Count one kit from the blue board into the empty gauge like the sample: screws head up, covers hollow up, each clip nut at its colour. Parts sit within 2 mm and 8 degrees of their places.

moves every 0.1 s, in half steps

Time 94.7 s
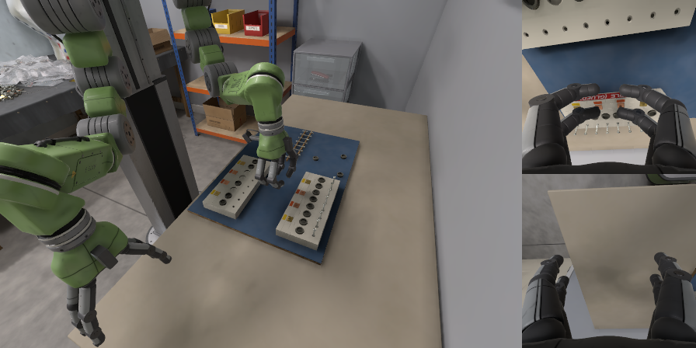C541 R438608300516598492544500590126t518426647i518574647m482574647r482426647e408574374 L512612374515598491552500585024t518520631i518480631m482480631r482519630e466568447

L611498547501448498500
L611498547500448500500
L611498547500448500500
L610500549501448498500
L610504549501448498500
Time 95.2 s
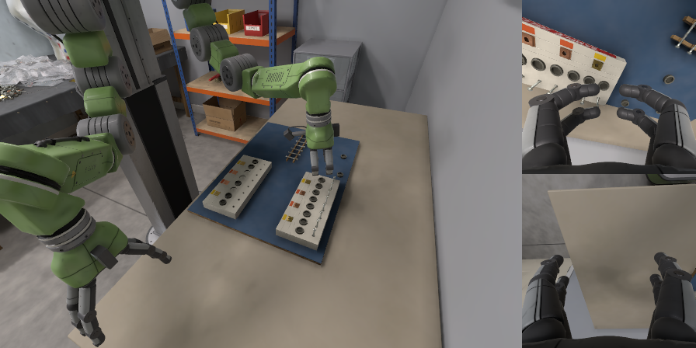C541 R438608300516598492544500590126t518426647i518574647m482574647r482426647e408574374 L543612387517599499506500600024t518520631i518480631m482480631r482519630e481563446

L604510546499450497500
L591524542499454497500
L572536535498460499500
L545542523498470499500
L520540513499480497500
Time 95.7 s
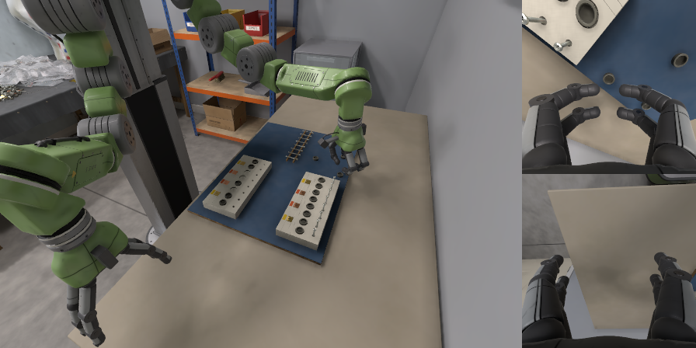C541 R438608300516598492544500590126t518426647i518574647m482574647r482426647e408574374 L562620396516599505471500596024t518520631i518480631m482480631r482519630e495556445

L504526506
hold
L497498501500500500500
hold
hold
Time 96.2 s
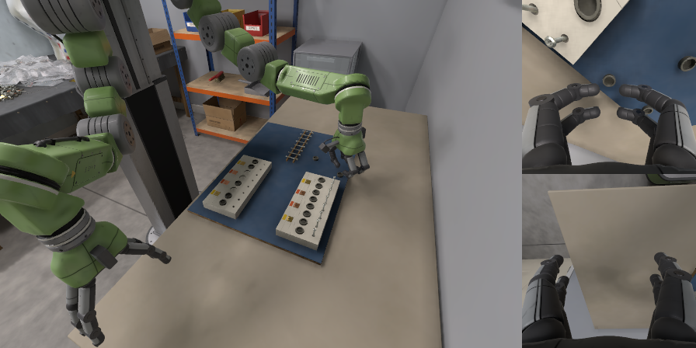C541 R438608300516598492544500590126t518426647i518574647m482574647r482426647e407574374 L563623396516599506467500594024t518520631i518480631m482480631r482519630e495556445

L496510503
L499516502
L499516502
L499512502
hold
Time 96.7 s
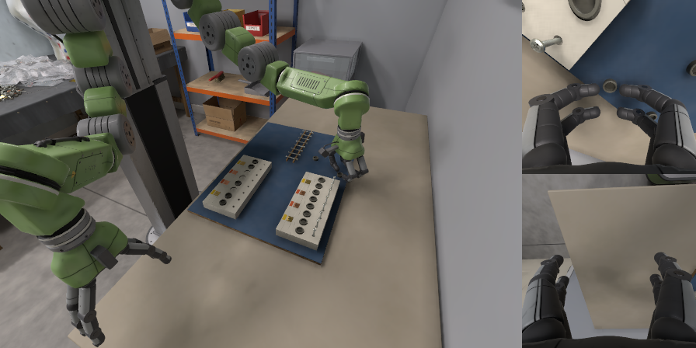C541 R438608300516598492544500590126t518426647i518574647m482574647r482426647e408574374 L563627396516599506467500594024t518520631i518480631m482480631r482519630e496555444

L498502504
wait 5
L498496504
hold
hold
hold
Lt500495500i500505500m500505500r500495500
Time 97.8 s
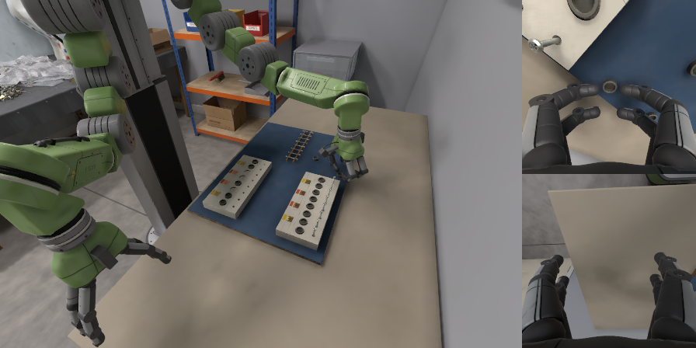C541 R438608300516598492544500590126t518426647i518574647m482574647r482426647e408574374 L563627396516599506467500594024t518520631i518480631m482480631r482519630e496555444

hold
Li500505500m500505500
Lt500497500i500505500m500505500r500496500
Lt500497500
Lt500501499i500501499m500501499r500499499
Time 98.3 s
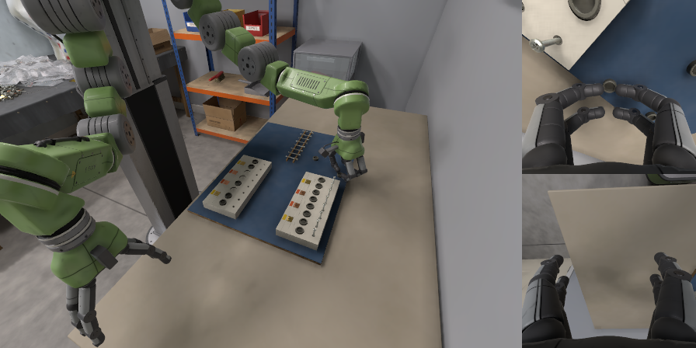C541 R438608300516598492544500590126t518426647i518574647m482574647r482426647e408574374 L563627396516599506467500594014t518515631i518485631m482487631r482513630e496555444

Lt500499498i500504497m500503498r500497498
Li500505497r500497498
L496488503t500496499i500506498m500505498r500495499
L494468504
L480452499
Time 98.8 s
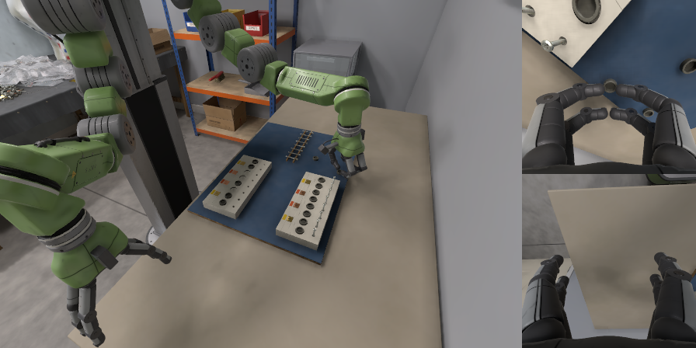C541 R438608300516598492544500590126t518426647i518574647m482574647r482426647e408574374 L562623396516598506467500594013t518515631i518486631m482492628r482508629e495556445

L458442494t500496498
L429448489
L402460481500500500500
L387478476
L382492476
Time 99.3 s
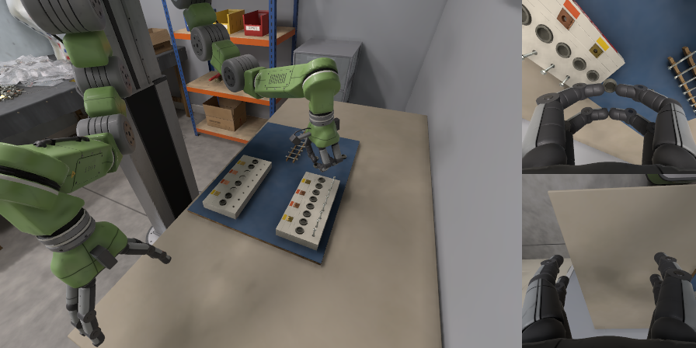C541 R438608300516598492544500590126t518426647i518574647m482574647r482426647e408574374 L539613391517598505467501594013t518515631i518486631m482492628r482508629e482564446

L380500475t500497498
L380504475m500499501r500501500
L380506475i500505498
L379506477
L379506477
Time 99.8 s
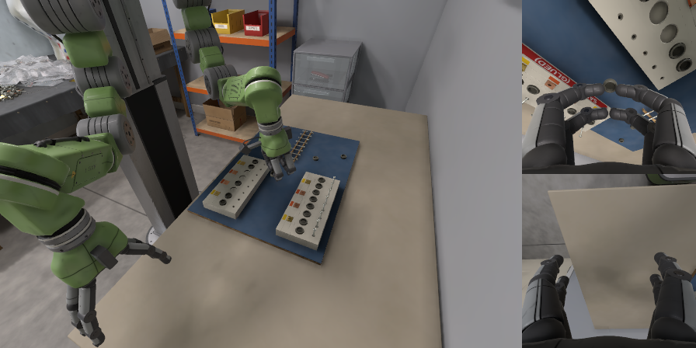C541 R438608300516598492544500590126t518426647i518574647m482574647r482426647e408574374 L507614383517598505467500594013t518515631i518486631m482492629r482509629e466571448

L380506475
L388508477
L403508479
L424514486
L448522492
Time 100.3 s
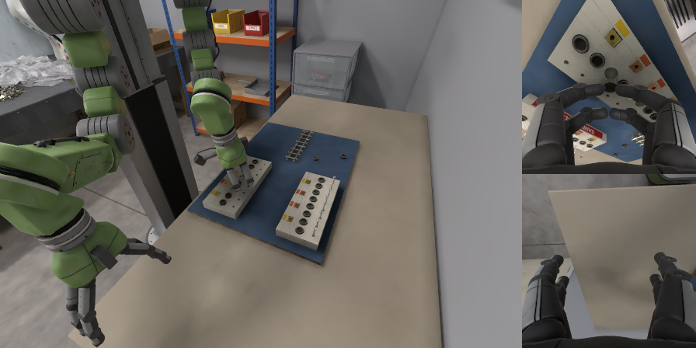C541 R438608300516598492544500590126t518426647i518574647m482574647r482426647e408574374 L481617377517598506467500594013t518515631i518486631m482492629r482509629e454574447

L468520497
L487508500
hold
hold
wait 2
L507506504
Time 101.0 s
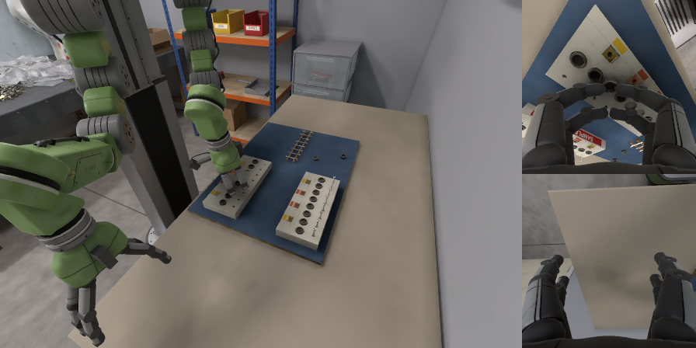C541 R438608300516598492544500590126t518426647i518574647m482574647r482426647e408574374 L479619377516598506467500594013t518515631i518486631m482492629r482509629e453575447

L513510505
L511508505
L504504506
L502502505
L503502504
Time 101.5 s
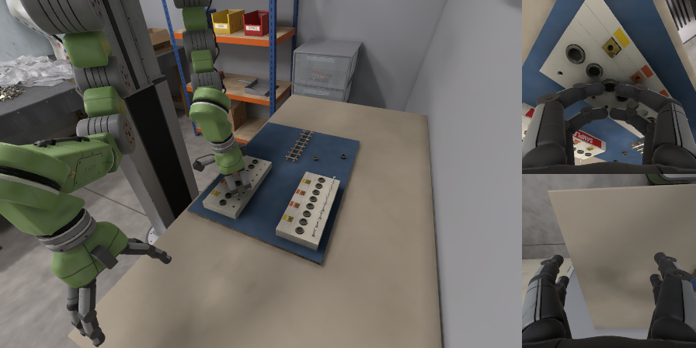C541 R438608300516598492544500590126t518426647i518574647m482574647r482426647e408574374 L481621377516599506467500594013t518515631i518486631m482492629r482509629e453576448

L501502503
hold
hold
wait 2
Lt500498499i500504498
Lt500499500i500501499
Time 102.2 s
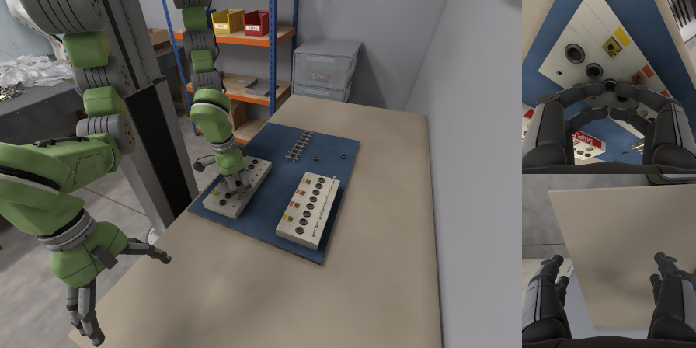C541 R438608300516598492544500590126t518426647i518574647m482574647r482426647e408574374 L481622377516598506467500594013t518515631i518486631m482492629r482509629e453576448

Lt500501500i500499500
Lt500502500i500498500m500498500r500502500
Lt500503500i500497500m500497500r500503500
Lt500506500i500494500m500490501r500509501
Lt500504500r500509502
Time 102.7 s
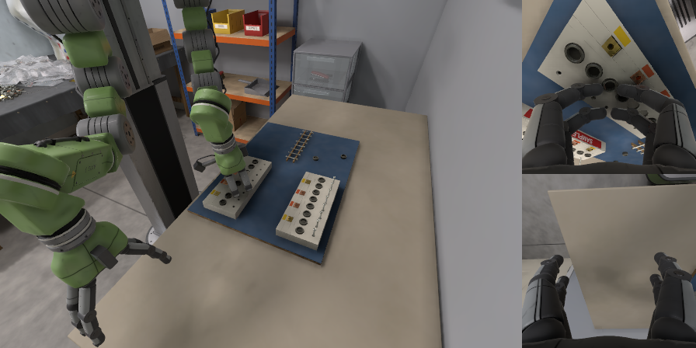C541 R438608300516598492544500590126t518426647i518574647m482574647r482426647e408574374 L481622378516598506467500594019t518518631i518483631m482488629r482512629e453576448

Lt500502500m500492502
Lm500496501r500504501
hold
Lm500499500
Lr500501500
L501498503
L510486507500506500500
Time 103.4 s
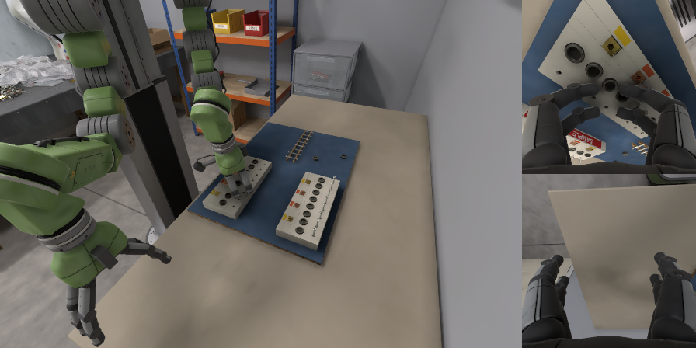C541 R438608300516598492544500590126t518426647i518574647m482574647r482426647e408574374 L481621378516598506468500595025t518521631i518480631m482480631r482520630e454576448

L523476516500514500500
L544480527500526500500
L568490539500538500500
L585496548500548500500
L596500554500554500500
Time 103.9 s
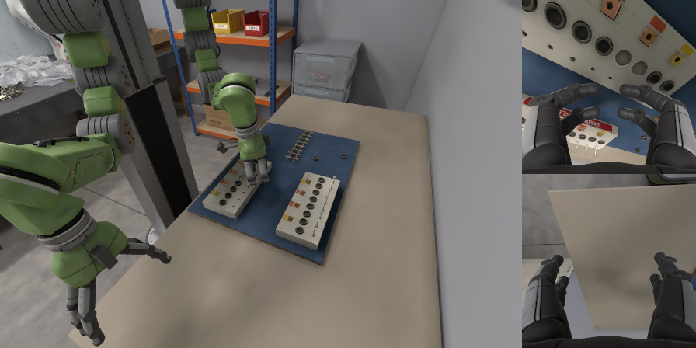C541 R438608300516598492544500590126t518426647i518574647m482574647r482426647e408574374 L498618387517599500500500600025t518520631i518480631m482480631r482520630e458577454

L600502555501558498500
L599502557501558498500
L597502556500558500500
L597500556498558499500
L595500555499558497500
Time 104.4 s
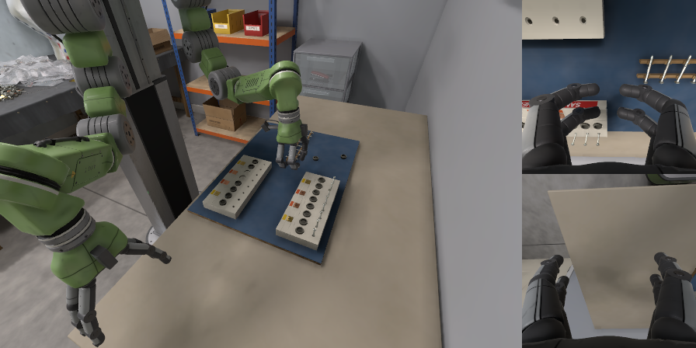C541 R438608300516598492544500590126t518426647i518574647m482574647r482426647e408574374 L525619401514599490552501586025t518520631i518480631m482480631r482520630e467578463

L593502556501556498500
L584504552501550498500
L573508546499544497500
L552514534499532497500
L533520524501522498500
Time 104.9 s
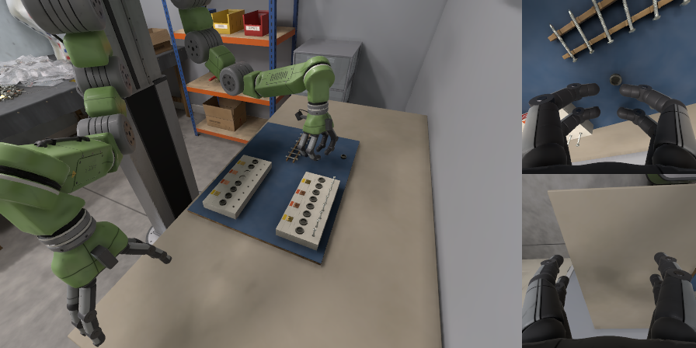C541 R438608300516598492544500590126t518426647i518574647m482574647r482426647e408574374 L543621412510598486580501560025t518520631i518480631m482480631r482520630e477575467

L514514512
L503504504
hold
hold
L499506502
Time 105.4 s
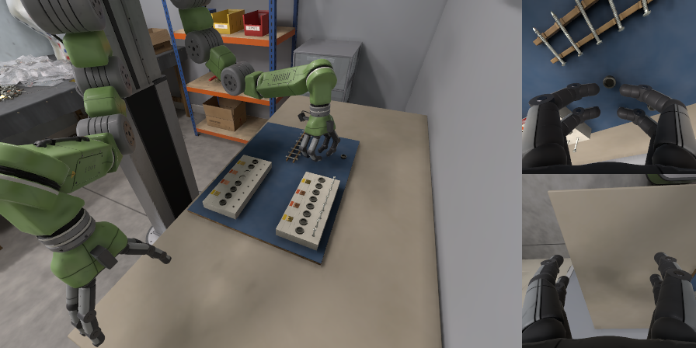C541 R438608300516598492544500590126t518426647i518574647m482574647r482426647e408574374 L545623413510599486582500557025t518521631i518480631m482480631r482520630e478575467

L499516502
L499518502
L499514502
L499506502
hold
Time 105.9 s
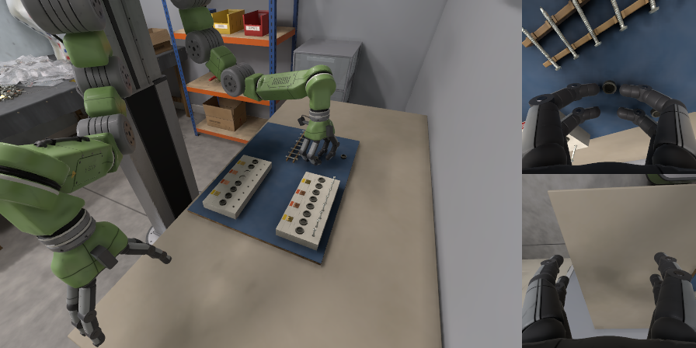C541 R438608300516598492544500590126t518426647i518574647m482574647r482426647e408574374 L545627413510599486582500557025t518520631i518480631m482480631r482520630e477576467

hold
Lt500494500i500506499m500505500r500495500
hold
Lm500505500
Lt500497500i500505500m500505500r500495500
Lt500501500
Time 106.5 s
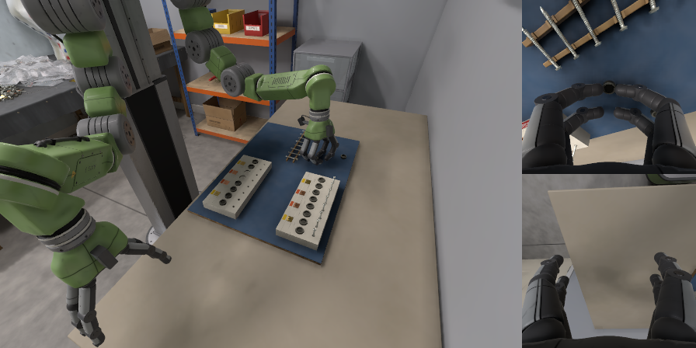C541 R438608300516598492544500590126t518426647i518574647m482574647r482426647e408574374 L545627413510598486582500557014t518515631i518485631m482486631r482514631e477576467

Lt500500499i500503499m500502499r500498499
L499500502500502500500t500499498i500505497m500503498r500497498
Lt500498498
L496490500t500495498i500506497m500504498r500496498
L489470499498504499500
